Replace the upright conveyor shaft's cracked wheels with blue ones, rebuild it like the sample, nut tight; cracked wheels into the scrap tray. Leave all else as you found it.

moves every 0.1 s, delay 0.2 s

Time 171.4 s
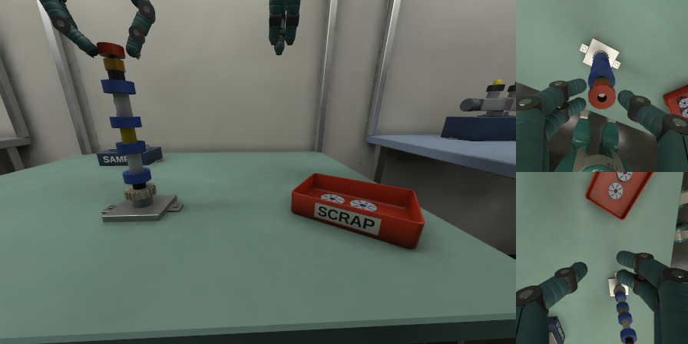C518 R507473336500600500497500400031t500475645i512524647m488523647e576436316 L448479324500600500586500552034t500526645i512475647m488475646e400431267 E481518

L500500500499446499500
L500500500499446499500e503490496
L500500500499446500500
L500500500500447500500
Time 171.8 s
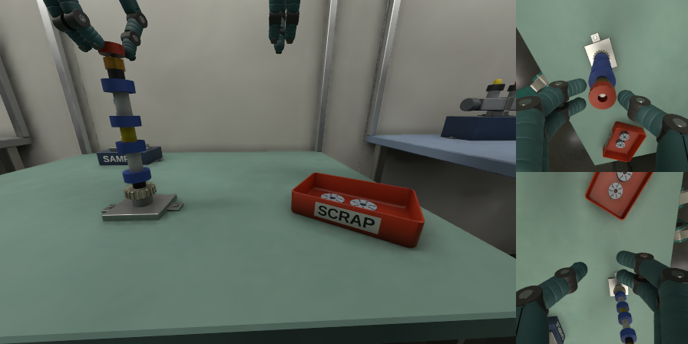C518 R507472336500600500497500400031t500475645i512524647m488523647e576436316 L448479324500600500523500597034t500526645i512475647m488475646e401428266 E481518

L500500500500447499500
L500500500499446499500
L500500500499447500500e506489496
L500500500499447500500
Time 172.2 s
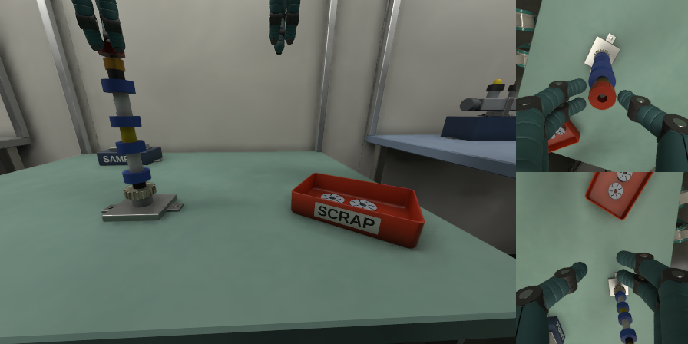C518 R507472336500600500497500400031t500475645i512524647m488523647e576436316 L448479324500600500446500584034t500526645i512475647m488475646e402424264 E481518

L501499500499447499500
L500500500499446499500
L500500500499446500500
L500500500499451500500
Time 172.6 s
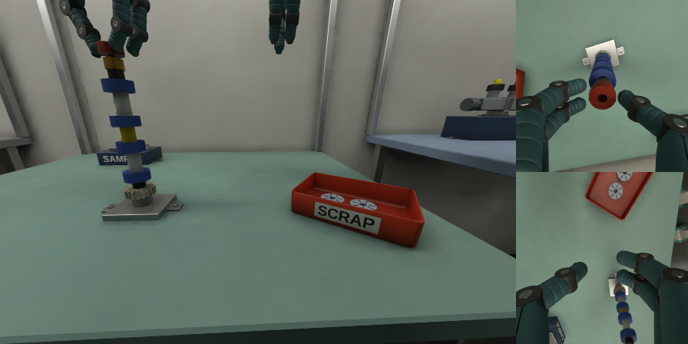C518 R507472336500600500497500400031t500475645i512524647m488523647e576436316 L448479324500600500402500520034t500526645i512475647m488475646e404420262 E481518

L501500500500469500500
L500500500500488500500
hold
hold
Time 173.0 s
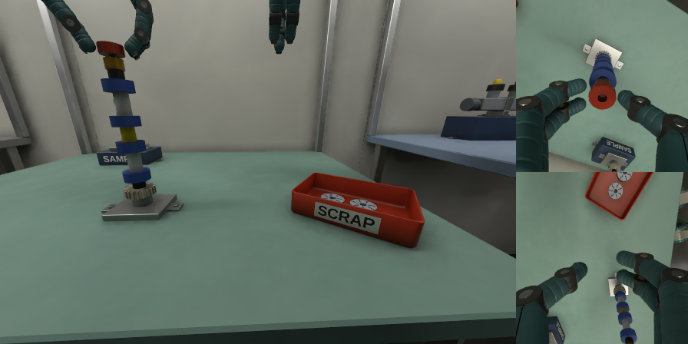C518 R507472336500600500497500400031t500475645i512524647m488523647e576436316 L448479324500600500411500455034t500526645i512475647m488475646e406417261 E481518

Lt500496500i500504500m500504500
Lt500495500i500505500m500505500
Li500505500
Lt500495500i500505500m500505500
Lt500501500i500505500m500505500
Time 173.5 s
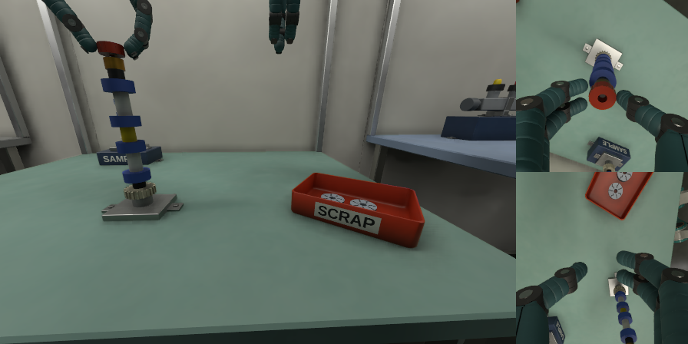C518 R507472336500600500497500400031t500475645i512524647m488523647e576436316 L448479324500600500412500453028t500523645i512478647m488477646e406417261 E481518

L501501500500504500500t500501500i500505500
L501501500501523500500i500501500m500505500e498501500
L500500500501543500500m500505500
L499500500501551500500t500495499i500503499m500502500
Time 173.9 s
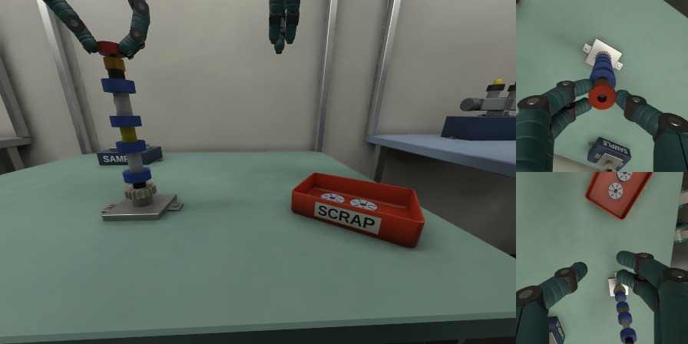C518 R507472336500600500497500400031t500475645i512524647m488523647e576436316 L448479324500600500411500455023t500523646i512483647m488482646e406417261 E481518

L499500500501553501500t500489497i500508498m500505498
L499500500501553501500t500484494i500512495m500509495
L500500500501553501500t500482492i500514494m500513494
L500500500501554501500t500482492i500514494m500514494e497507503
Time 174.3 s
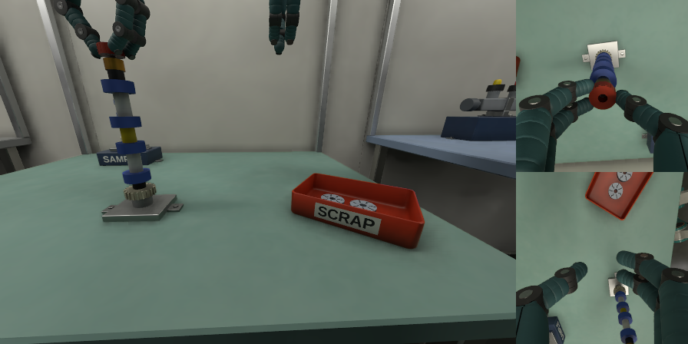C518 R507473336500600500497500400031t500475645i512524647m488523647e576436316 L448479324500600500403500524020t500521645i512484647m488484647e404420262 E481518

L500499500501554501500t500482493i500514495
L500499500500554500500
L500499500500553500500
L500499500501553501500e498506502
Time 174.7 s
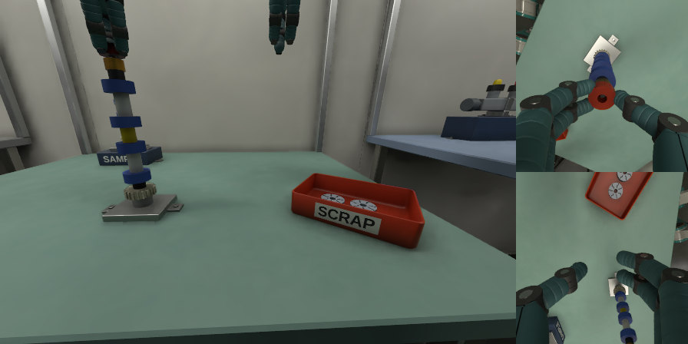C518 R507473336500600500497500400031t500475645i512524647m488523647e576436316 L448479324500600500450500587018t500520645i512485646m488485646e402424264 E481518

L500500500502554501500
L500499500501553500500
L500499500500554500500
L500500500501554501500e498507503
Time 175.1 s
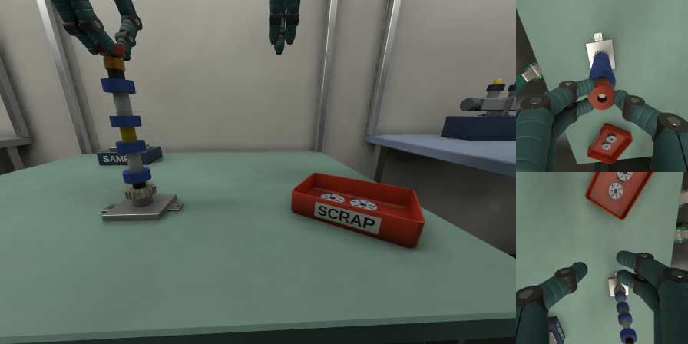C518 R507472336500600500497500400031t500475645i512524647m488523647e576436316 L448479324500600500527500596018t500520645i512485646m488485646e401428265 E481518

L500499500501554501500
L500499500501554500500
L500500500501553500500e498506502
L500500500501553500500
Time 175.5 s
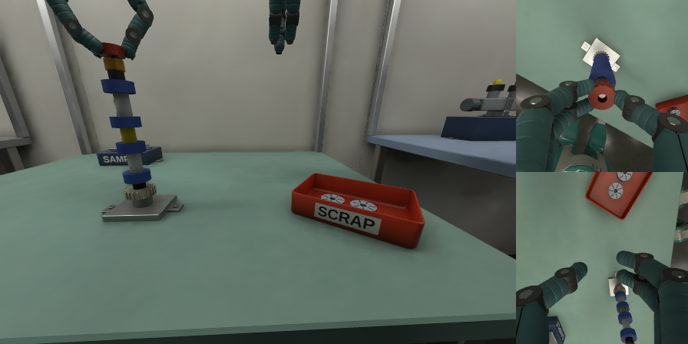C518 R507473336500600500497500400031t500475645i512524647m488523647e576436316 L448479324499600500588500547018t500520645i512485646m488485646e400432267 E481518

L500499500500554500500
L500499500500554501500
L500500500501553501500e500504502
L500500500501553500500
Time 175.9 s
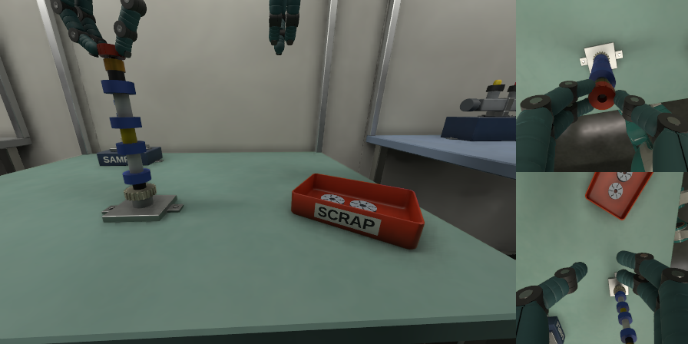C518 R507473336500600500497500400031t500475645i512524647m488523647e576436316 L448480324500600500595500470018t500520645i512485646m488485646e399435268 E481518

L500499500500554500500
L500499500500554501500
L500500500501554501500
L500500499501553500500e498504500
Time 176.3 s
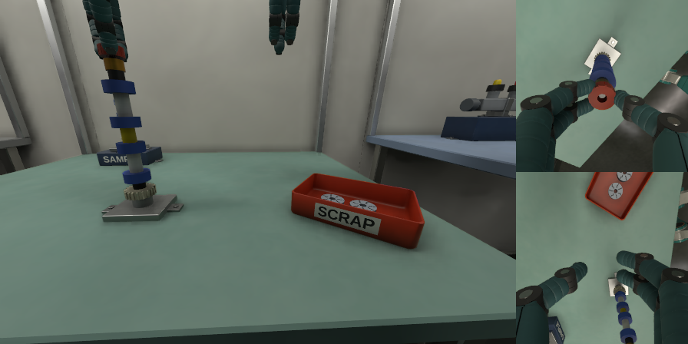C518 R507473336500600500497500400031t500475645i512524647m488523647e576436316 L448479324500600500545500411018t500520645i512485646m488485646e399438269 E481518

L500499500500549500500
L500499500500531501500
L500499500500512500500t500485494i500513495m500512496
Lt500488496i500511496m500509497
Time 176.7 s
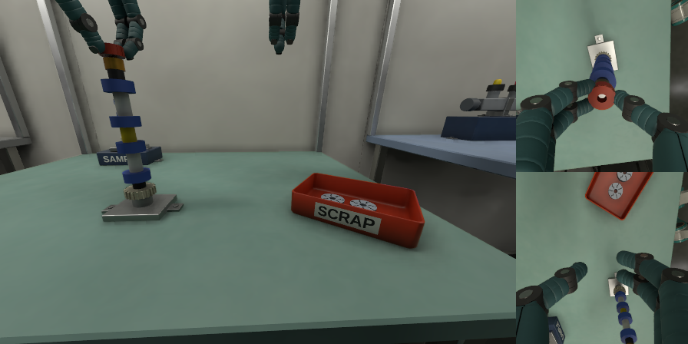C518 R507473336500600500497500400031t500475645i512524647m488523647e576436316 L448479324500600500469500405018t500520645i512485646m488485646e399440270 E481518

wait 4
L500499499
hold
hold
Lt500494498i500505498m500505498
Lt500501500i500501500m500501500
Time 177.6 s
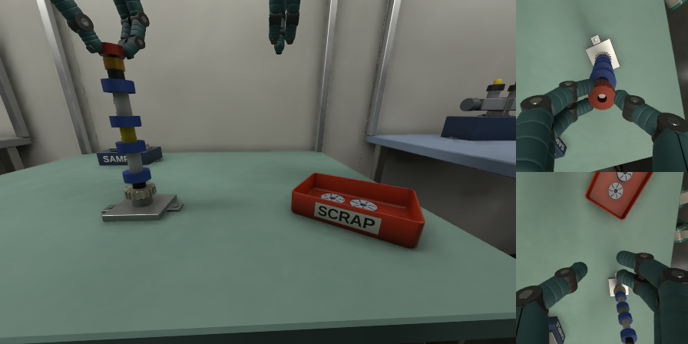C518 R507472336500600500497500400031t500475645i512524647m488523647e576436316 L448479324500600500460500409020t500521645i512484647m488484646e399440270 E481518

L500499500t500502500i500499500m500499500
Lt500503500i500498500m500497500
Lt500503500i500496500m500496500
Lt500505500i500491500m500493500
Lt500503500m500494500
Li500495500
hold
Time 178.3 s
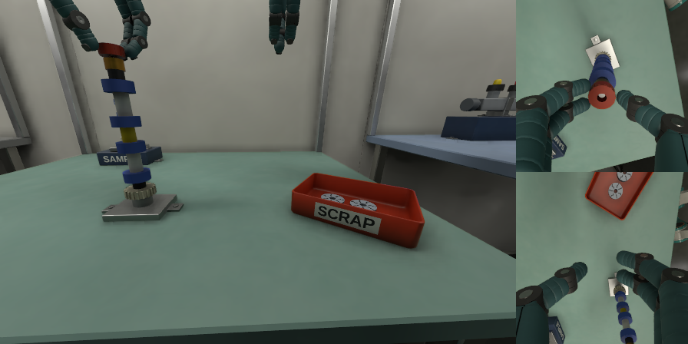C518 R507472336500600500497500400031t500475645i512524647m488523647e576436316 L448479324500600500459500409030t500526646i512478647m488478647e399440270 E481518

hold
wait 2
L500500499500488500500
L500500499500467500500
L500500500499452500500
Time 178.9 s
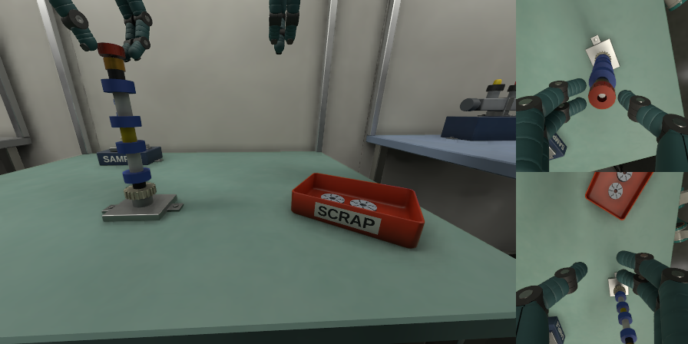C518 R507472336500600500497500400031t500475645i512524647m488523647e576436316 L448479324500600500462500408034t500526646i512475647m488475647e399440270 E481518

L500500500499447500500
L500500500500446499500e500492497
L500500500500447499500
L500499500499447499500
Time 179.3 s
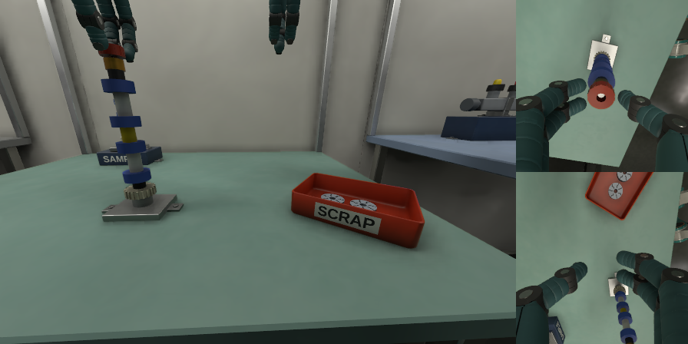C518 R507472336500600500497500400031t500475645i512524647m488523647e576436316 L448479324500600500530500405034t500526646i512475647m488475647e399439270 E481518

L500500500499447499500
L500500500500446500500e501491497
L500500500500446500500
L501500500499447499500
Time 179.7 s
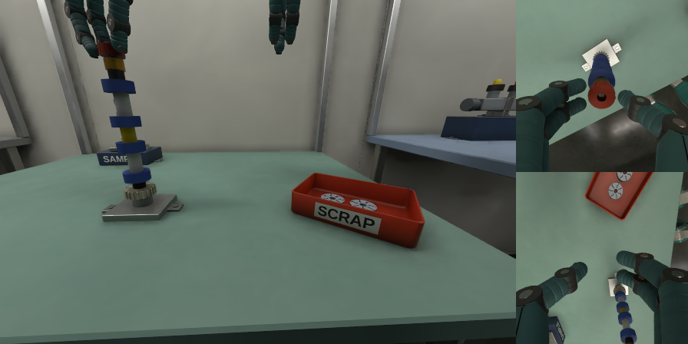C518 R507472336500600500497500400031t500475645i512524647m488523647e576436316 L448479324500600500589500455034t500526646i512475647m488475647e399436269 E481518

L500501500499447499500
L500499501500447500500e502489495
L500499500499447500500
L500500499499446499500
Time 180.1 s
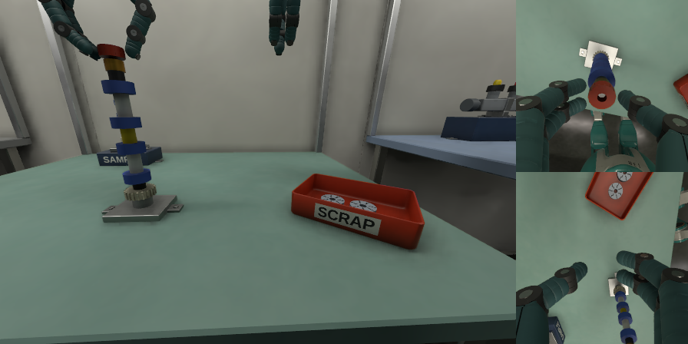C518 R507473336500600500497500400031t500475645i512524647m488523647e576436316 L448479324500600500594500533034t500526646i512475647m488475647e400433267 E481518

L500500500500446499500
L499500500499446500500
L500500500499446500500
L501500500499446500500e504490496
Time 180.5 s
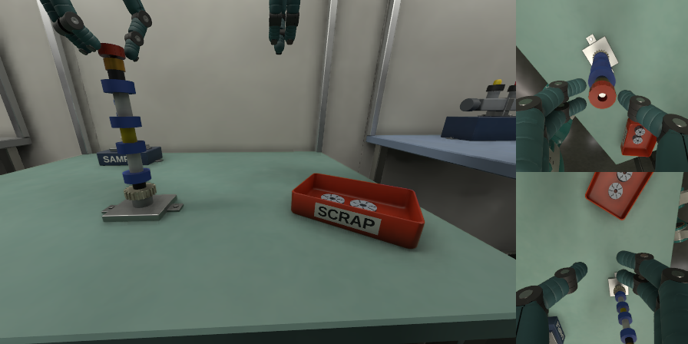C518 R507473336500600500497500400031t500475645i512524647m488523647e576436316 L448479324500600500542500591034t500526646i512475647m488475647e400429266 E481518

L500500500500447499500
L500500500500447499500
L500500500499446499500
L501500500499447499500
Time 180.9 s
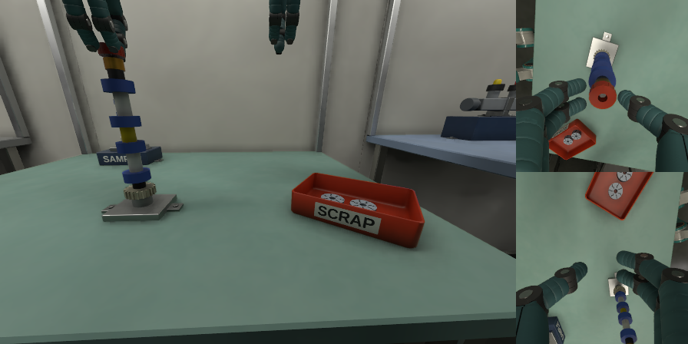C518 R507472336500600500497500400031t500475645i512524647m488523647e576436316 L448479324500600500464500593034t500526646i512475647m488475647e402425264 E481518

L500500500499447500500e506489497
L500500500499447500500
L500500500499447499500
L500500500499446499500
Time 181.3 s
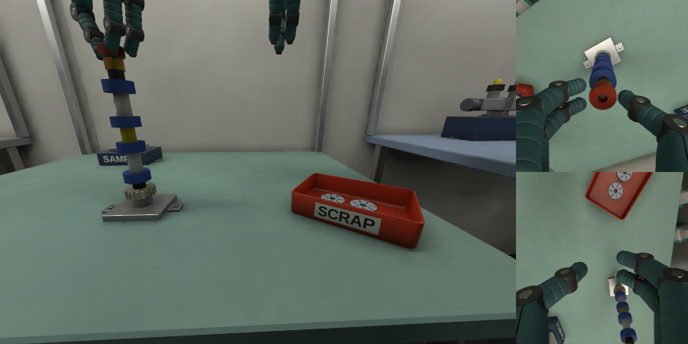C518 R507473336500600500497500400031t500475645i512524647m488523647e576436316 L448479324500600500408500539034t500526646i512475647m488475647e403422263 E481518

L500500500499447500500
L500499500500458500500e507490497
L500500500500480500500
L500500500500495500500
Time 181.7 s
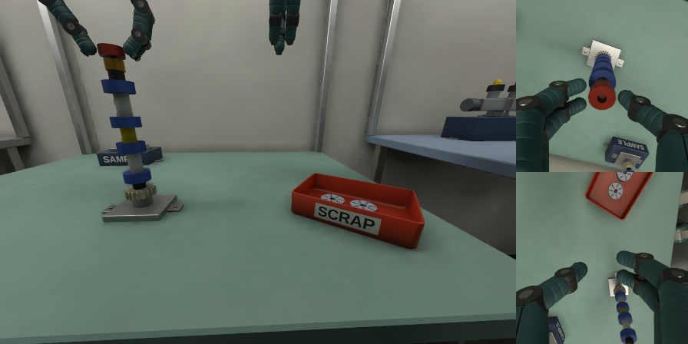C518 R507473336500600500497500400031t500475645i512524647m488523647e576436316 L448479324500600500407500463034t500526646i512475647m488475647e406418261 E481518

hold
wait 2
Lt500496500i500505500m500504500
Lt500495500i500506500m500505500
Lt500495500i500506500m500505500
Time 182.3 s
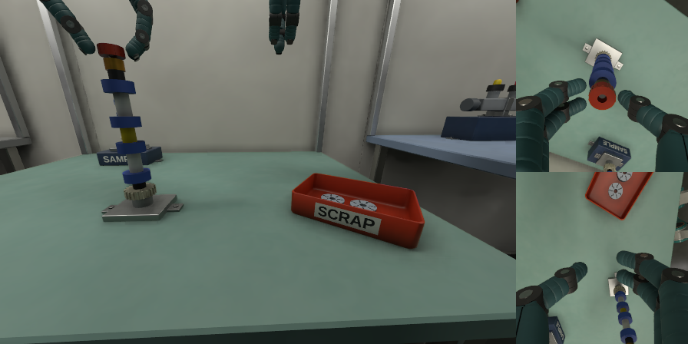C518 R507473336500600500497500400031t500475645i512524647m488523647e576436316 L448479324500600500411500454034t500526646i512475647m488475647e406417261 E481518

Lt500495500i500506500m500505500
Lt500499500i500506500m500505500
L500500500500503500500i500506500m500505500
L501500500500522500500t500501500i500502499m500502500
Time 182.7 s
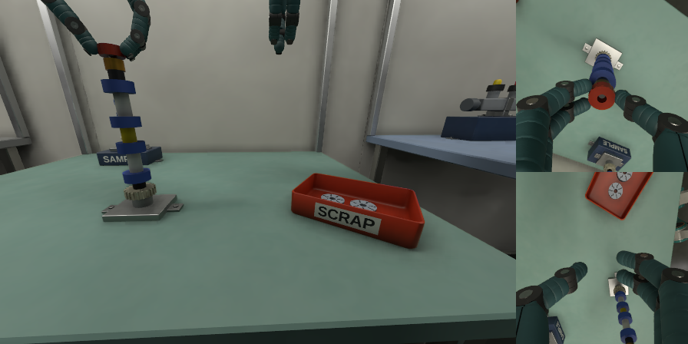C518 R507473336500600500497500400031t500475645i512524647m488523647e576436316 L448479324500600500411500454023t500521646i512482647m488481647e406417261 E481518

L500500500501542500500t500491497i500506497m500504498
L499500500501552500500t500483494i500510496m500509496
L500500500501553501500t500480492i500512495m500512495
L500500500501553501500t500480492i500514495m500513495e497507503
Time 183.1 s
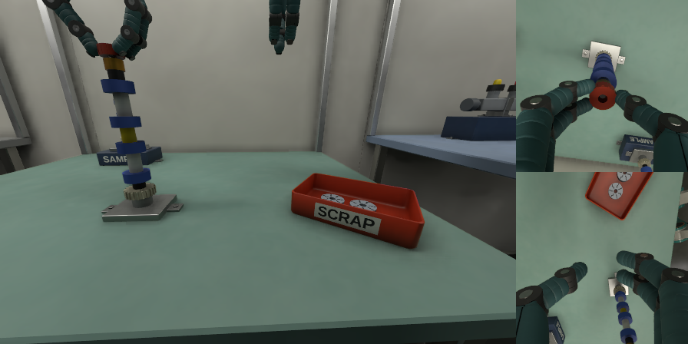C518 R507473336500600500497500400031t500475645i512524647m488523647e576436316 L448479324500600500400500494020t500521646i512485646m488483646e405419262 E481518

L501500500501553500500
L501500500500553500500m500513495
L501500500500554501500
L501500500501554501500
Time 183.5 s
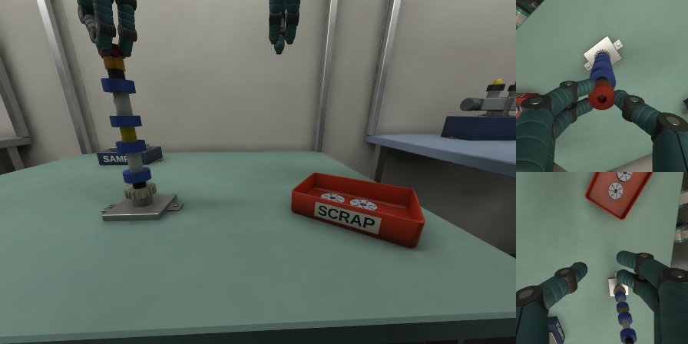C518 R507472336500600500497500400031t500475645i512524647m488523647e576436316 L448479324500600500426500567018t500519645i512486646m488484646e403422263 E481518

L501500500501553500500e497506502
L501500499501553500500
L501500499501553501500
L501500499501554501500
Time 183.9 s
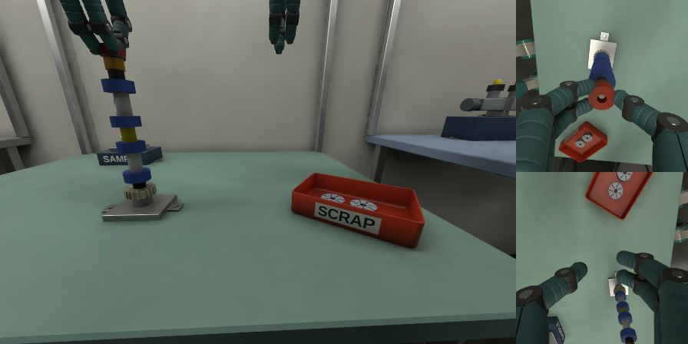C518 R507472336500600500497500400031t500475645i512524647m488523647e576436316 L448479324500600500497500600018t500519645i512485646m488484646e401427265 E481518

L501499499501554500500
L501500499501553500500e498506502
L501500499501553501500
L501499499500554501500
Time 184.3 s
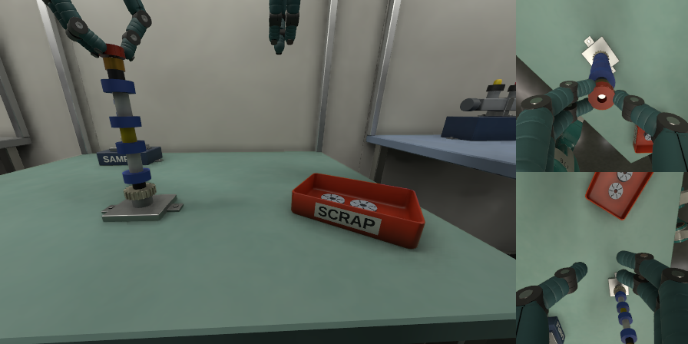C518 R507473336500600500497500400031t500475645i512524647m488523647e576436316 L448479324500600500570500572018t500519645i512486646m488484646e400431266 E481518

L500500499500554500500
L500500499501553500500
L500499499501553500500e498505501
L500500499500554501500
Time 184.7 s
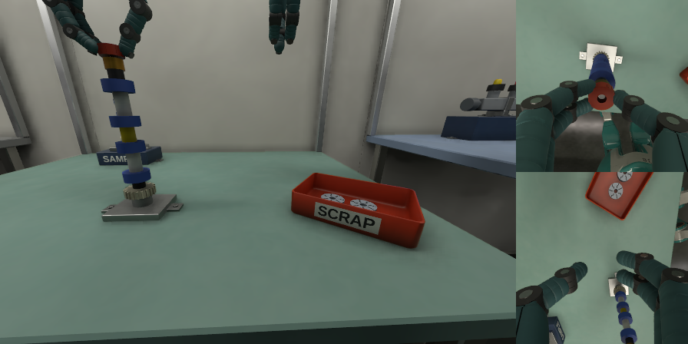C518 R507472336500600500497500400031t500475645i512524647m488523647e576436316 L448479324500600500600500500018t500519645i512485646m488484646e400434268 E481518

L500500499500554501500
L499500499500554500500
L499500499501554500500e499505502
L499500499501553501500
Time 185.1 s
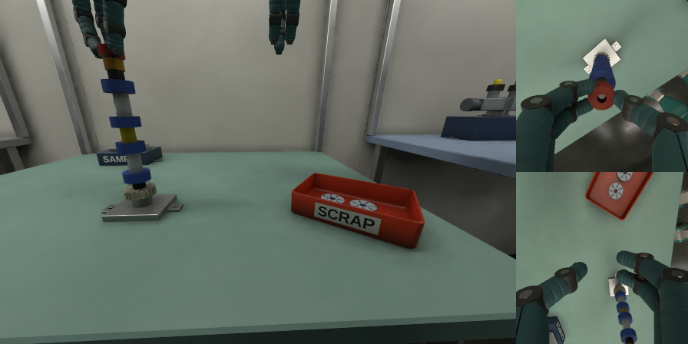C518 R507473336500600500497500400031t500475645i512524647m488523647e576436316 L448479324500600500570500428017t500519645i512485647m488484646e399437269 E481518

L499499499501553501500
L499500500500554501500
L499500500500550501500e501503502
L499500500500531500500
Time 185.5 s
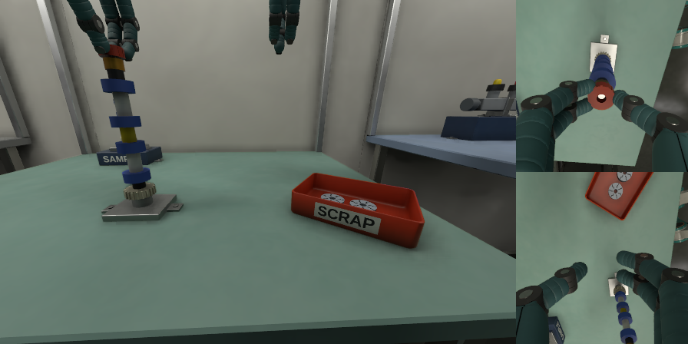C518 R507473336500600500497500400031t500475645i512524647m488523647e576436316 L448479324500600501497501400017t500519645i512485647m488484646e399439270 E481518

L499500500500512500500
hold
hold
Lt500486495i500511496m500510497
